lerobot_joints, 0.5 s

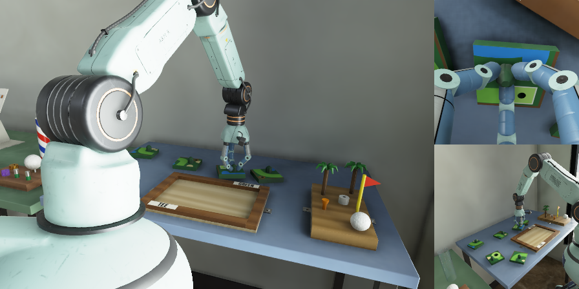R joints 28 40 93 6 39 -103, 457 -262 45, 0 -1 -100, 33 94 -1, 13, tips 0 -15 146, 12 7 146, -13 8 146. Torso joints 269. Base. Camera -491 -199 410, 96 0 -29, 1 -100 4
{"j1.pos": 28.4, "j2.pos": 40.0, "j3.pos": 93.5, "j4.pos": 5.6, "j5.pos": 39.1, "j6.pos": -103.3, "grip.pos": 9, "thumb_x.pos": 0.0, "thumb_y.pos": -15.3, "thumb_z.pos": 145.7, "index_x.pos": 11.9, "index_y.pos": 7.3, "index_z.pos": 145.7, "middle_x.pos": -12.8, "middle_y.pos": 7.6, "middle_z.pos": 145.9, "t1.pos": 269.3, "forward.pos": 0.0, "left.pos": 0.0, "turn_left.pos": 0.0}

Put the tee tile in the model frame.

{"j1.pos": 27.0, "j2.pos": 30.2, "j3.pos": 106.1, "j4.pos": 5.7, "j5.pos": 36.4, "j6.pos": -120.7, "grip.pos": 16, "thumb_x.pos": 0.0, "thumb_y.pos": 11.0, "thumb_z.pos": 129.3, "index_x.pos": -21.2, "index_y.pos": -12.5, "index_z.pos": 117.4, "middle_x.pos": 20.5, "middle_y.pos": -12.1, "middle_z.pos": 117.5, "t1.pos": 269.3, "forward.pos": -0.1, "left.pos": -0.2, "turn_left.pos": 0.0}
